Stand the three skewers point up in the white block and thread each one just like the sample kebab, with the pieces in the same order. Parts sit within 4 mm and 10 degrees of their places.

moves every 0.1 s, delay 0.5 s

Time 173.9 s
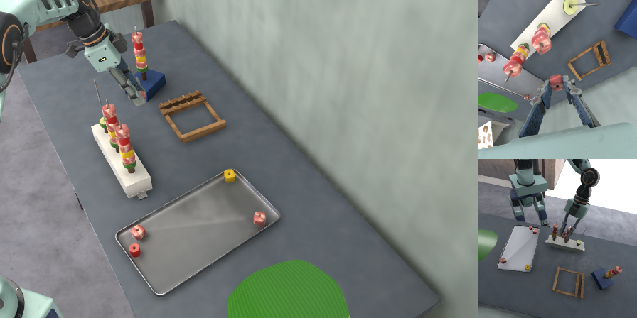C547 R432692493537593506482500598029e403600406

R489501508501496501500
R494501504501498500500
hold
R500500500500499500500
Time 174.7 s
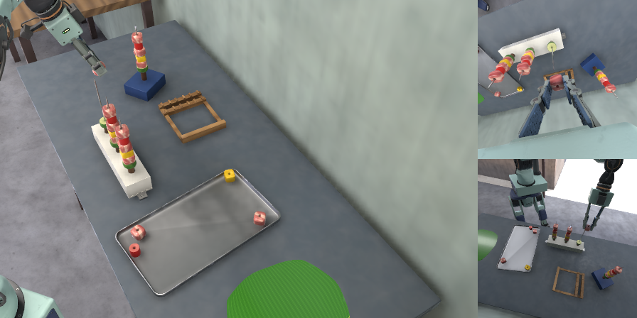C547 R407684509533593519450500586029e396603411

hold
R494502496
R489504492
R491506493
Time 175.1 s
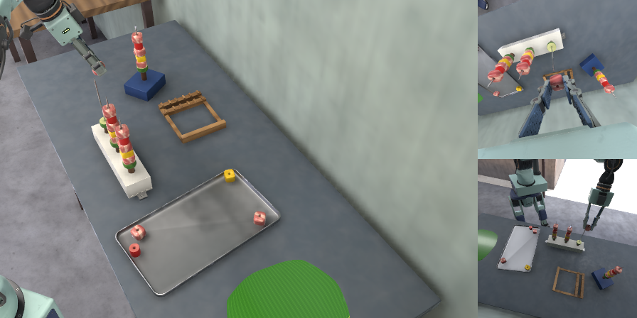C547 R407684509532593519449500586029e396603411

R496508497
R500510500
R500512500
R500519500
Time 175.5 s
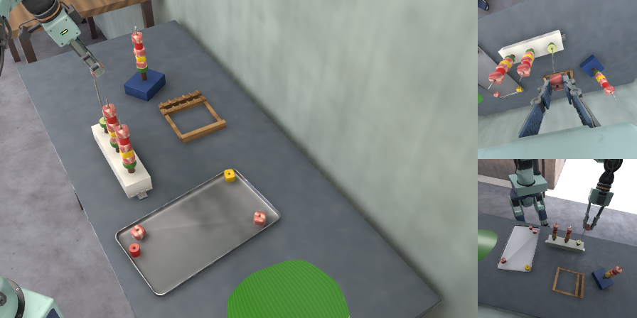C547 R405685508532593519449500586029e396602410

R500528500
R500537500
R500542499
R500544499e503514511
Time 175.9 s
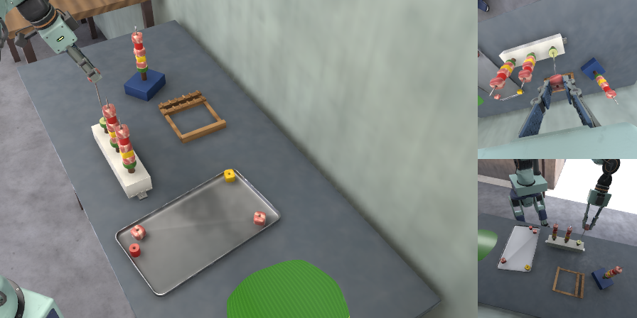C547 R403688506532593519449500586029e395602410

R500543499
R500539500
R499531500
R500522499
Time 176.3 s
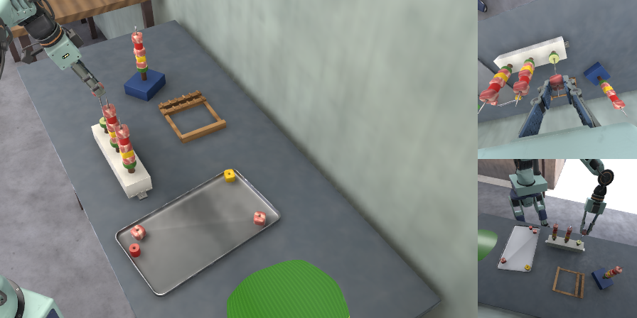C547 R403702506532593519449500586029e395605413

R501513500
R500506500
hold
hold
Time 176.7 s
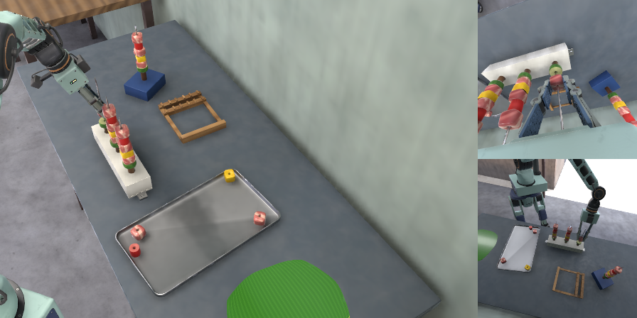C547 R403720506532593519449501586029e395612418

hold
R500500500500500500500
hold
hold
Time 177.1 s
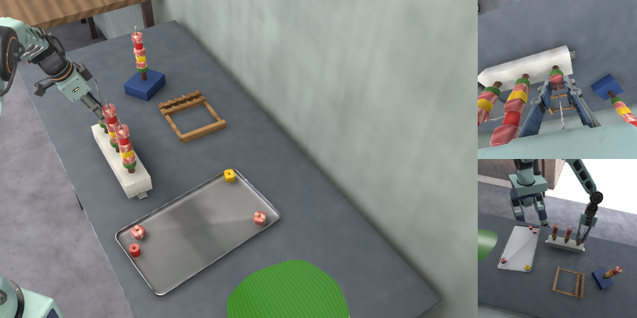C547 R403724506533593519449500586029e394614420

hold
R500501500500500500513
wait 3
R500494501
R501481501
R509474505
R526480514
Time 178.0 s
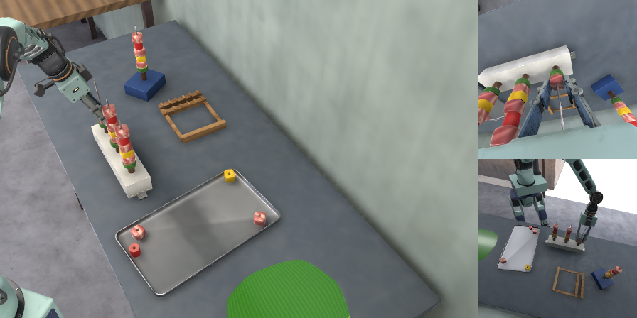C547 R404725506533593519449500586038e394614420

R541491520499500501500
R547498517
R548501507499501502500
R547505493499503504500
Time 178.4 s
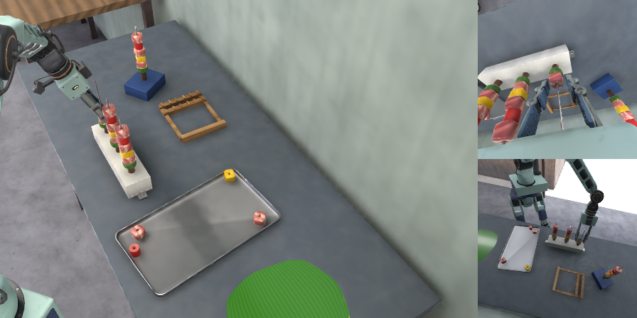C547 R404721507533593519449500586042e394613419

R544509482498505505500
R542510476497505505500e532500489
R541511474497505506500
R543511472497505506500
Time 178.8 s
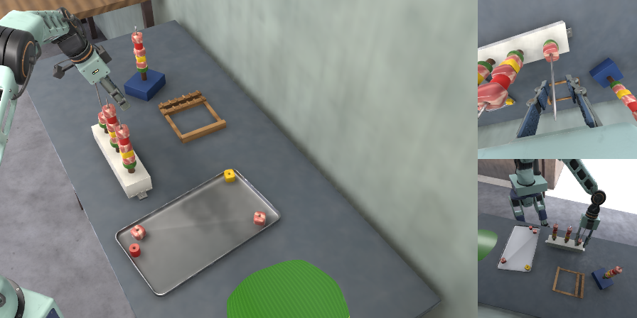C547 R419715513532593518449501586042e402617420

R541511473498504506500
R541511472498505506500
R541511472497505506500
R541511473497505506500
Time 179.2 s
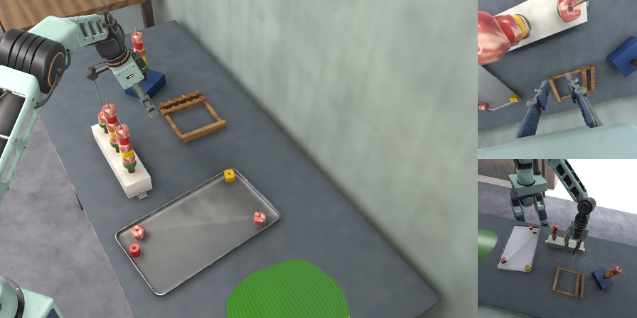C547 R438718508526596513454500589042e415619418

R542512472497505506500
R542511473498504506500
R540511473498504506500
R540511473498505506500e527521487
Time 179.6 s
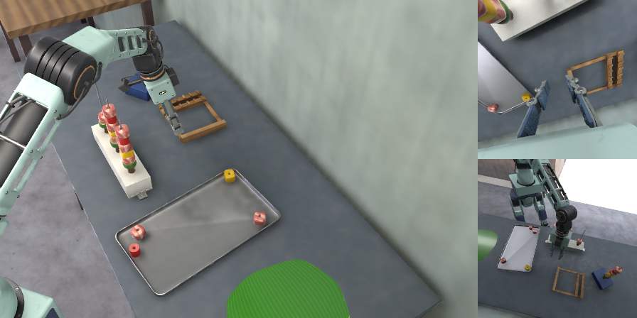C547 R457724496518598508461500592042e428620412

R536510476498505505500e524522488
R528507482499503504500e516517492
R517504489499502502500e509511496
R508502494499501501500e504506499
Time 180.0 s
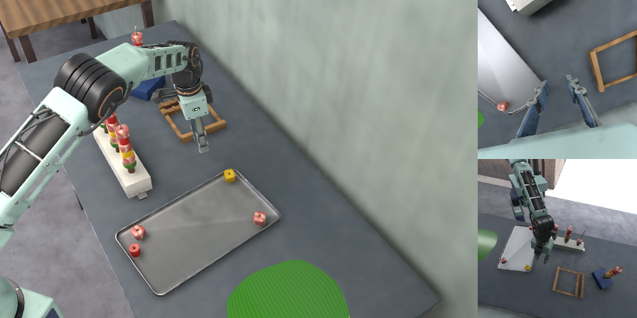C547 R476728484509600503467500594042e440625407

R502501499
hold
hold
hold
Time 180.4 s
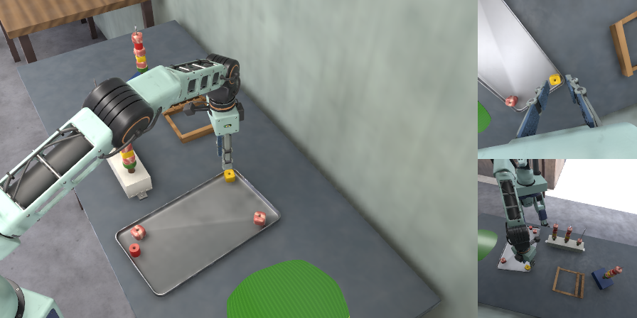C547 R492732474501600501473500596042e450633402

R500510501
R500520502
R500525502
R501521501501500499500
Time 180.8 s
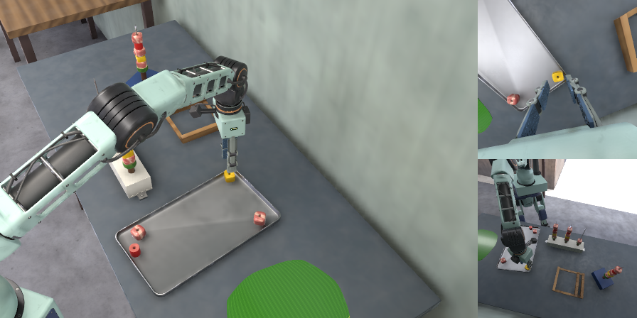C547 R494733473500600500474500597042e451635402

R500516499
R500511499
R500506500500500500500
hold
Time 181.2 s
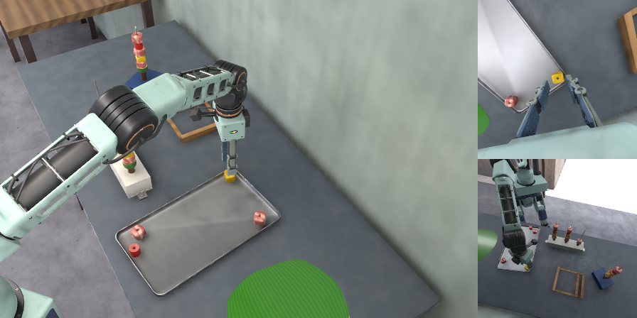C547 R494737473500600500474500597042e451638403

R500500500
R500500500500500500480
hold
hold
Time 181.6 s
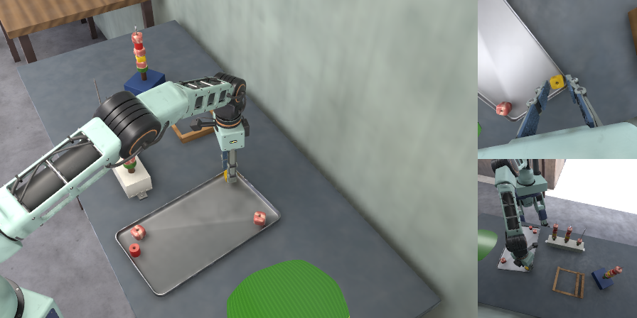C547 R494745473500600500474500597042e452641404

hold
hold
hold
R500498500
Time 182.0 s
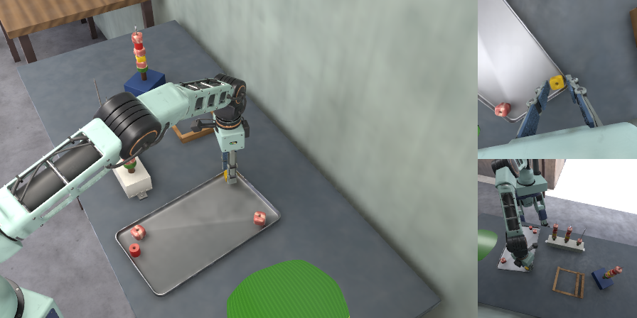C547 R494745473500600500474500597041e452642404

R500484500500499500500
R498469502500498500500
R486461507500497500500
R473463512500496500500
R465467515499496500500
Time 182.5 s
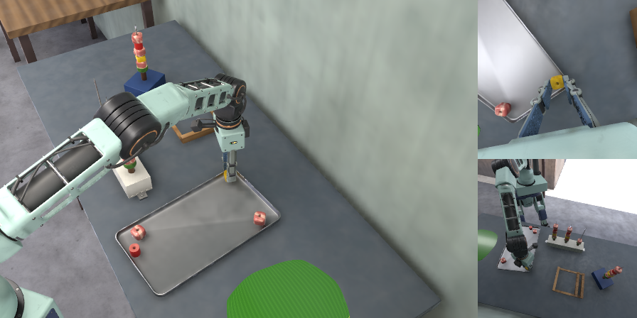C547 R494745473500600500474500597029e452642404

R461469517499497501500e484480504
R460470518499497501500e484483503
R460470518500496500500
R461471518500497500500
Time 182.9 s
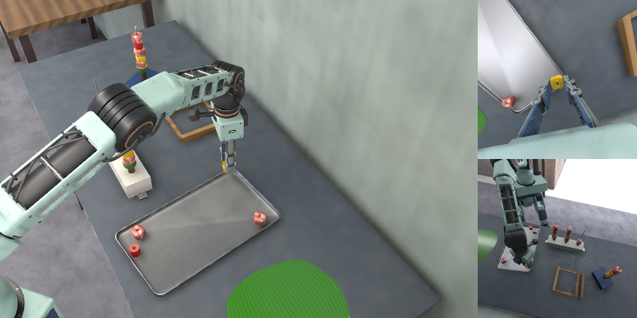C547 R491734475500600501471499596029e450634403

R460471518500497501500
R460471518500497501500
R460470518500496500500
R460471518500496500500
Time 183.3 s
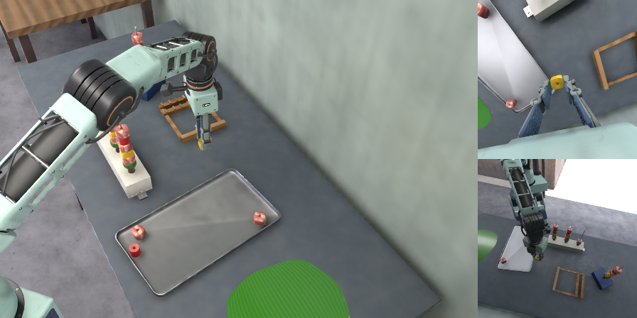C547 R474720481501600500466500594029e442624404

R460471518500497500500
R461471518499497501500
R460470518500496501500
R460473518500496500500
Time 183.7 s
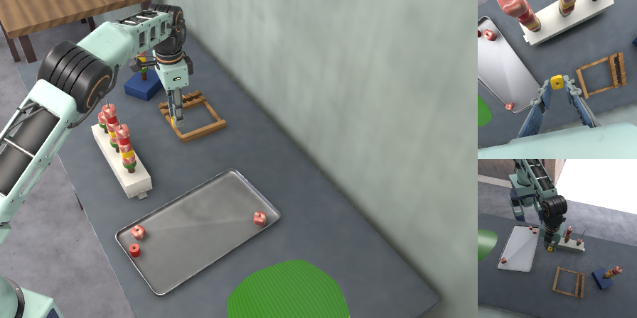C547 R457707489501600500461500592029e433617407

R458475519500497500500
R456483520500497500500
R457491519500496500500
R466497515
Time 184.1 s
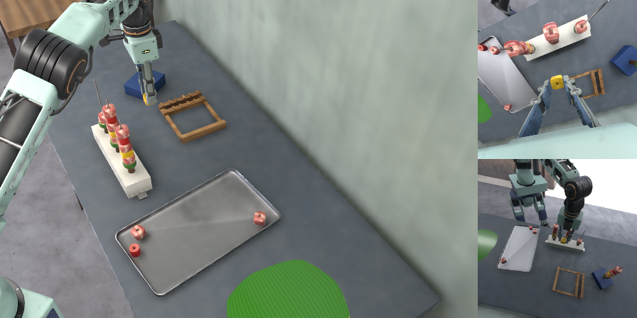C547 R439693497500600500456500590029e423614411

R477501510500498500500
R489501505
R495501502
hold
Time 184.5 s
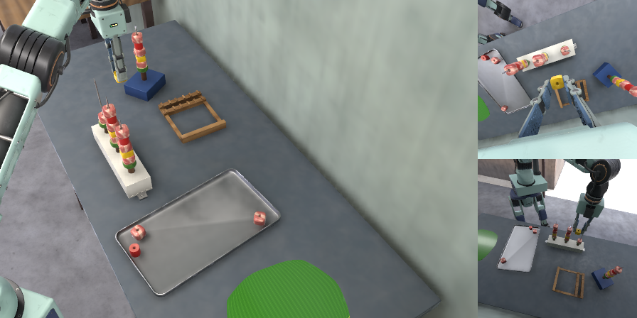C547 R420683505500600500452500587029e413616417

R499500501
hold
R500500500
hold
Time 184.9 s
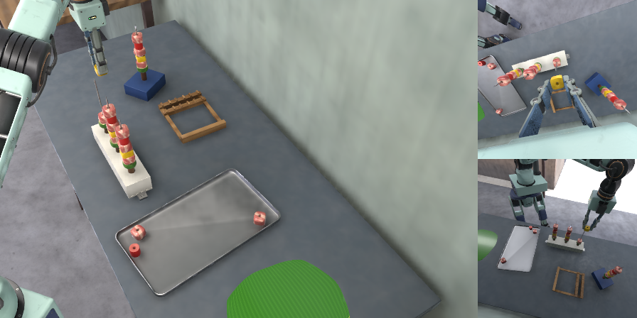C547 R409682509501600500448500586029e406621422

hold
R493501496e504493495
R487503492
R490505493
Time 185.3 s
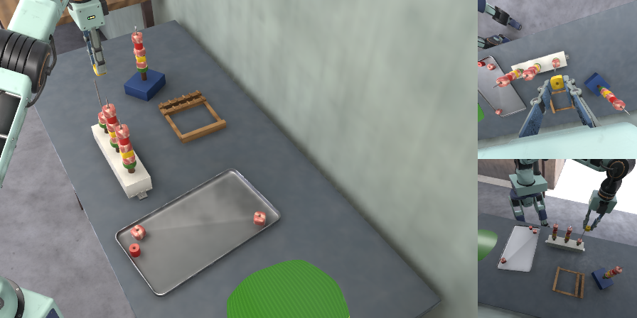C547 R408682509500600500449500586029e405621422

R495508496
R498511499
R500513500
R500522500
R500532500
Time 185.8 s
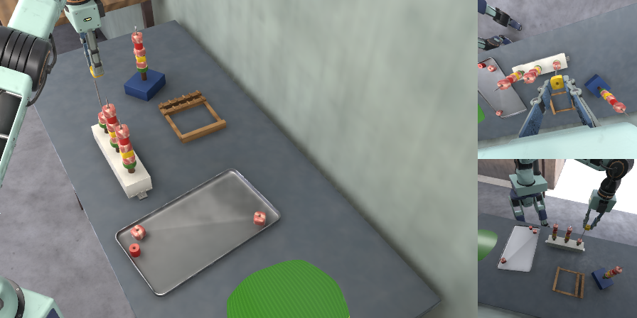C547 R406683508501600500449500586029e406618420

R500542500
R500546499
R500543499
R500537499
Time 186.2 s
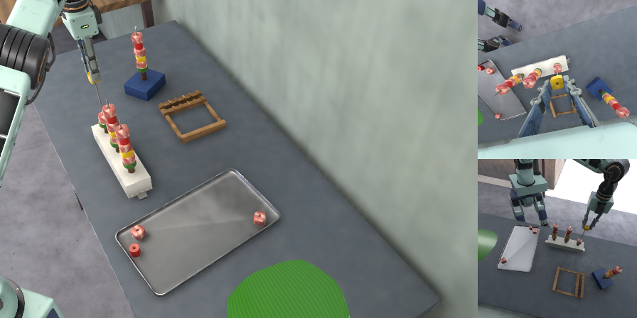C547 R404688507500600500449500586029e407617419

R500526500
R500515500
R500506500
R500502500
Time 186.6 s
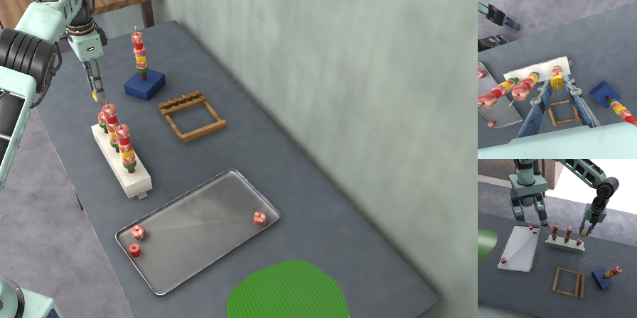C547 R404705507500600500449500586029e409620421

hold
hold
R500500500
hold
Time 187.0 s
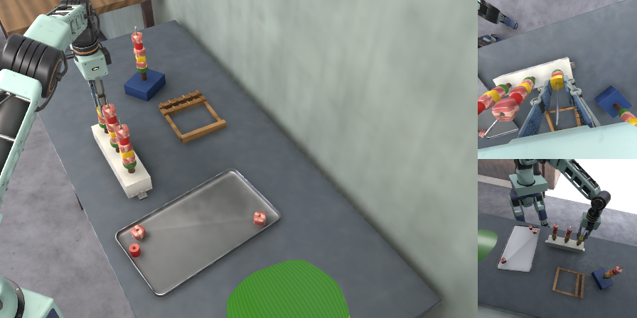C547 R404717507500600500449500586029e410624423

hold
hold
R500501501500500500514
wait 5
R499494499
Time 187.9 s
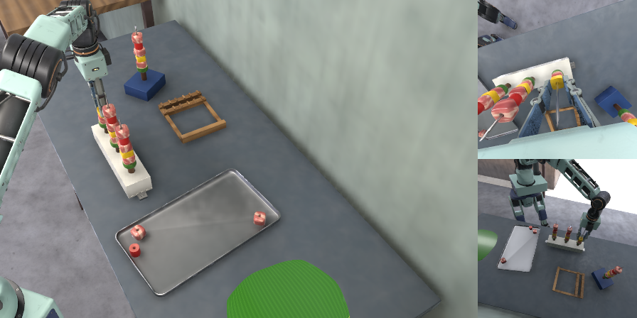C547 R404717507500600500449500586029e410624423

R497482497
R488475493
R472482484
R464493474
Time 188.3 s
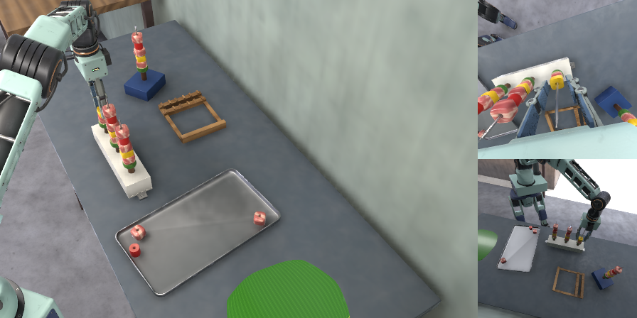C547 R404717507500600500449500586043e410624423

R471499465499498500500
R486504459499496501500
R506509457500495501500
R522512458500494501500e520479475
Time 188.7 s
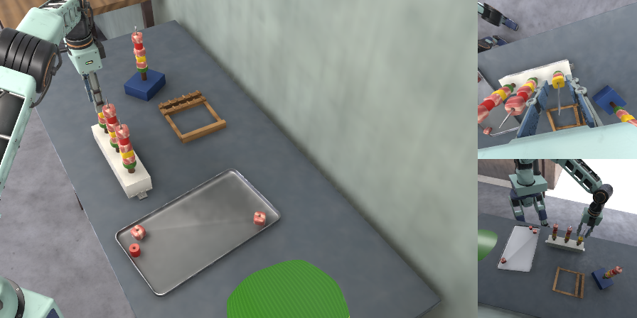C547 R400710504500600501449500586044e409620420

R529513459499494501500e522485476
R529513461499494501500
R529513460499494500500
R529513460499494500500
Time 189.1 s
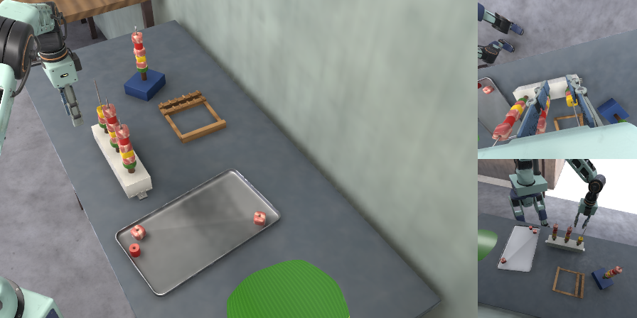C547 R391711488500600500445500584044e406606412

R529514460499493500500
R529514460499494500500
R528513460500494500500
R528513460500494500500
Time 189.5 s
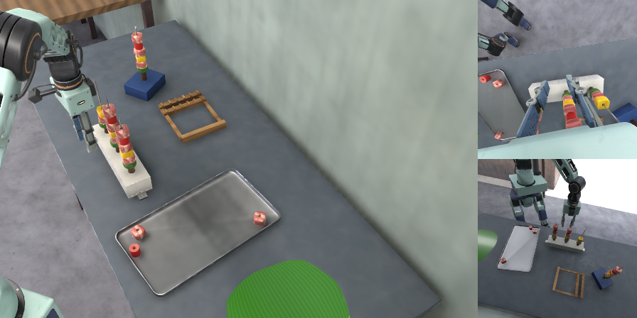C547 R403716470500600501438499578044e414598400

R529514459499494500500e517496481
R529514461499494500500
R529514461499494500500
R525511465500494500500
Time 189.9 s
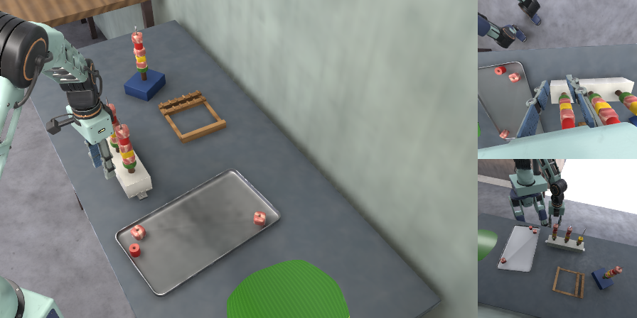C547 R416723453500600500431500572044e420593391

R518508474500496500500
R512506483499498500500
R506503492
R502501497
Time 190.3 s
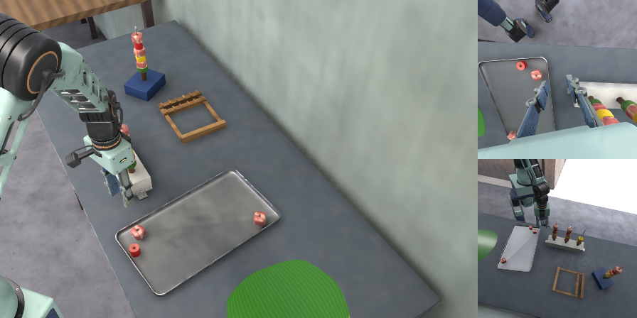C547 R429729435500600500424500565044e426591382

hold
hold
hold
R501511499
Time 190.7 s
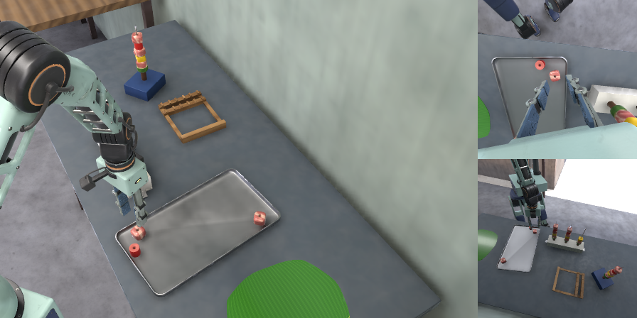C547 R437732425500600500420500561044e431591377

R502523498501499499500
R502526499
R501523499
R500517500
R500512500
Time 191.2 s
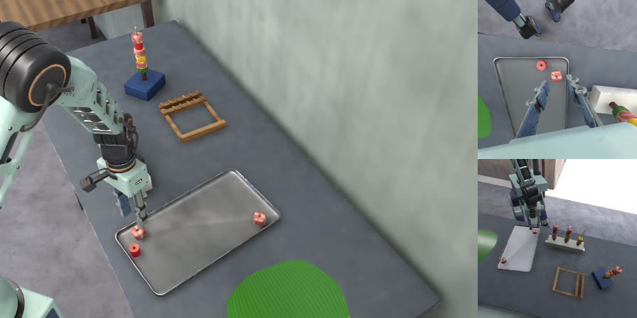C547 R437733425500600500421500561044e431591377

R500506500500500500500
hold
hold
R500500500500500500481
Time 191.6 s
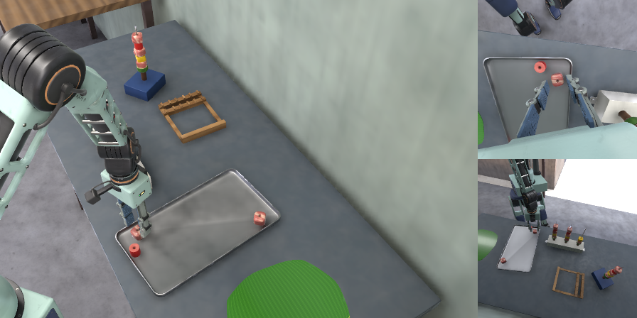C547 R438742424500600500420500560044e434596383

hold
hold
hold
hold
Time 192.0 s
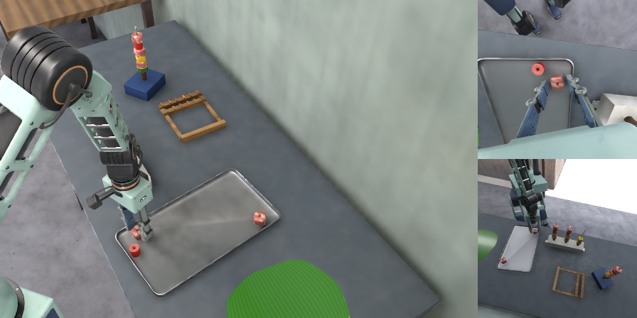C547 R438746424500600500420500560044e434598386

hold
R500497500500500500495
R500483500500501500500
R500468500500502500500
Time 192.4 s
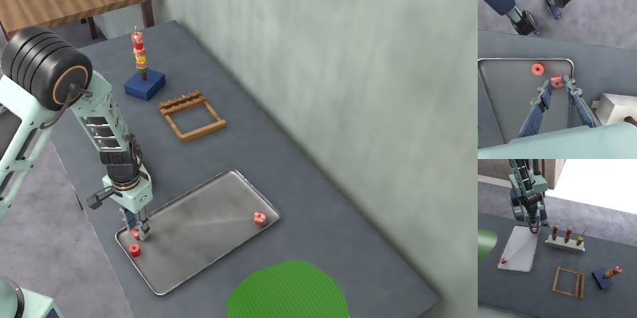C547 R438746425500600500420500560029e434598386

R500456501500503500500e488477468
R499449503500503500500e484476465
R499447504500503501500e479477469
R498447506500503501500e475479474
R498447508499504501500e474483478
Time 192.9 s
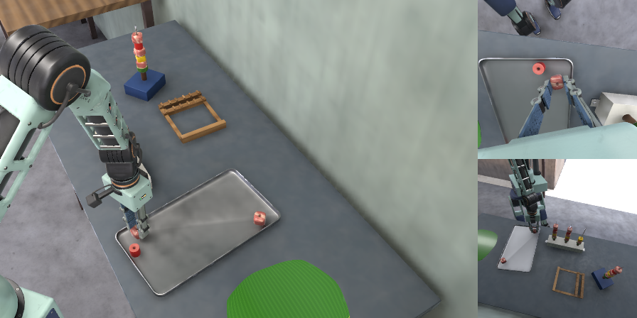C547 R438743425500600500420500561028e433596384

R497448511499504501500e474486483
R495450515500504501500e478489489
R494451520500505500500e482492494
R492454526500506500500
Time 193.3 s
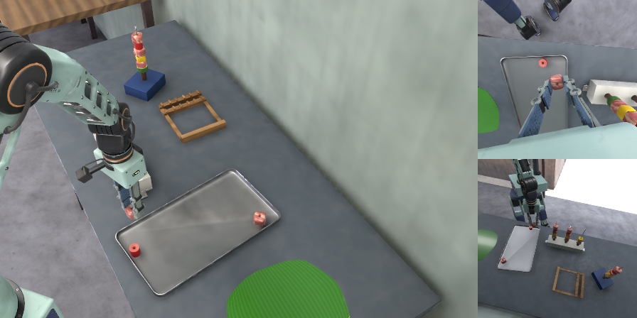C547 R437722425501600501423500564028e426585370

R490461532500505501500
R488469540500505501500
R486479545499506500500
R485487548500506500500
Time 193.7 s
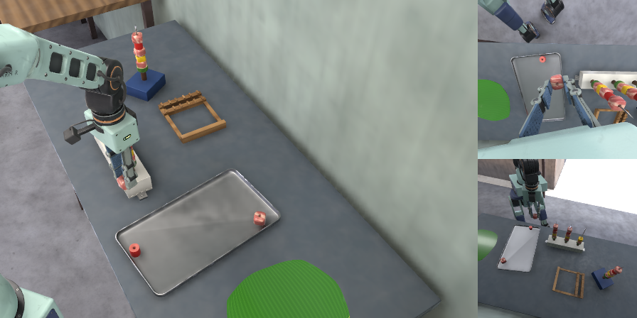C547 R436699429501600501427500568028e414578362

R484492550501505500500
R484496551501504500500
R483499551500504499500e510524541
R483502552500504499500
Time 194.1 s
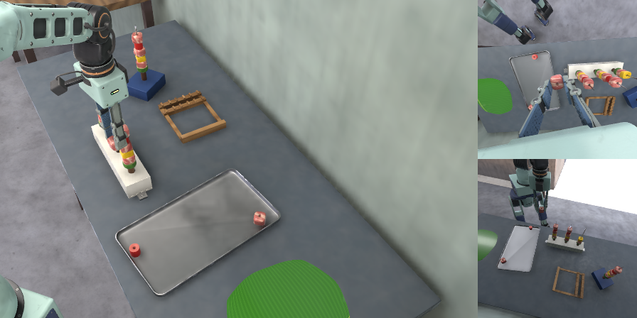C547 R431681443500600500433500574028e412578364

R483504550501503500500
R483506549501503500500
R484508549501504499500
R484509549501503499500
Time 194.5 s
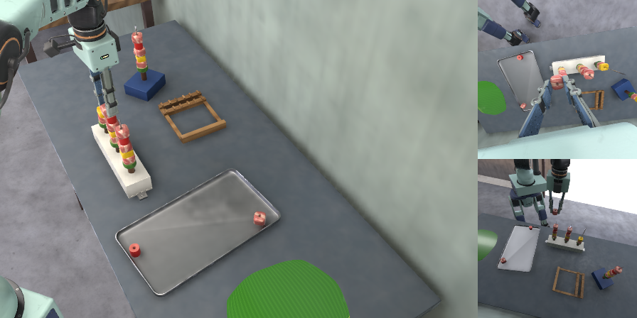C547 R424677464500600500439500579028e418586380

R485510546502503500500
R489508535502503500500
R493505522
R496502512
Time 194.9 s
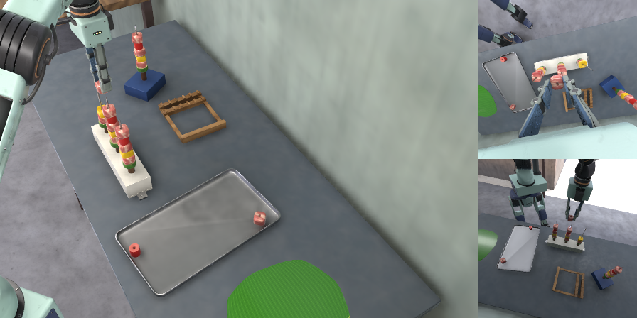C547 R416678486500600499443501582028e418599401

R498501506
R500501503500500499500
hold
hold
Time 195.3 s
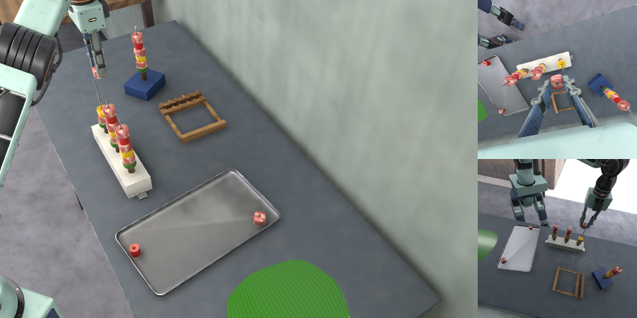C547 R409681506500600500448500585028e410617419

hold
hold
R493501496500501501500
R488503492
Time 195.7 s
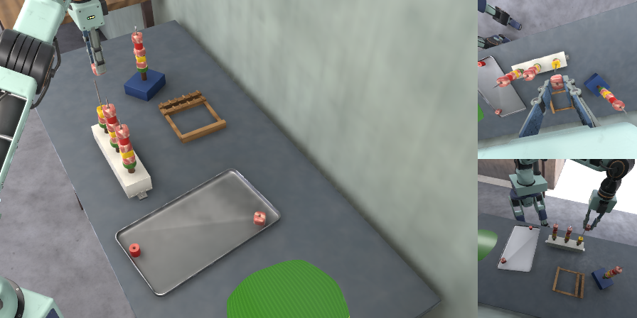C547 R408682509500600500448500585028e407622422

R490505493
R495508496
R499510499
R500511500
R500517500
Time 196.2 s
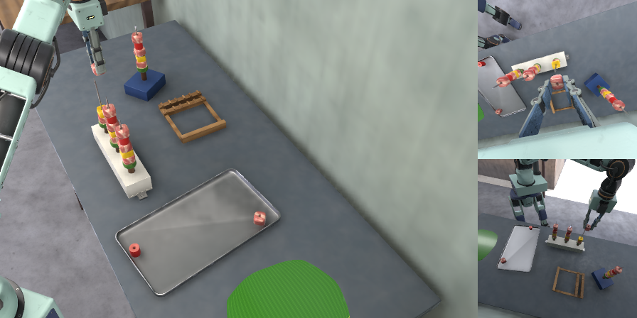C547 R407683509500600500448500586028e407621421

R500526500
R500535500e509508502
R499540500
R500538500
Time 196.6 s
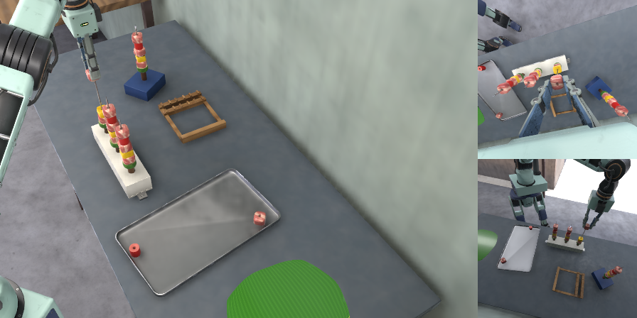C547 R404686507500600500449500586028e408617419

R500531500
R500521499
R500513499
R500505500
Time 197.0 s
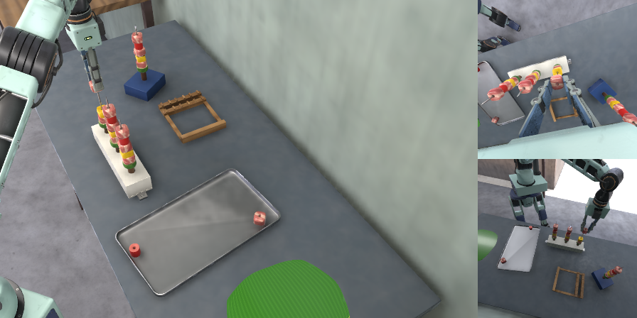C547 R404697507500600500449500586028e410620420

hold
hold
R500501500499500500514
hold
